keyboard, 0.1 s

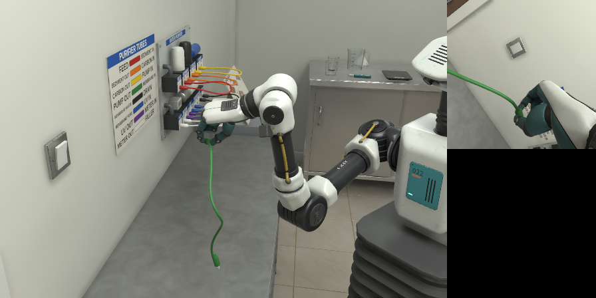R -36 423 1021, -31 85 43, -95 -32 -6, 1, tips 15 36 123, 16 60 124, 6 45 63, -10 43 56, -22 42 51. Base. Camera 1668, 0 40 92, 100 0 0

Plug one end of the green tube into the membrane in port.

> x1
